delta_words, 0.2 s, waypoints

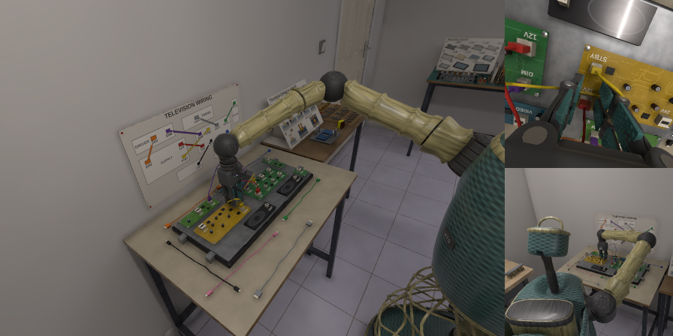R -115 642 759, 1 100 -1, -60 0 -80, 27. Base. Camera 718, -4 55 83, 100 7 0

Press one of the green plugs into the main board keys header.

R up 3 near 1 tipnear 1 tipleft 1 B500500500
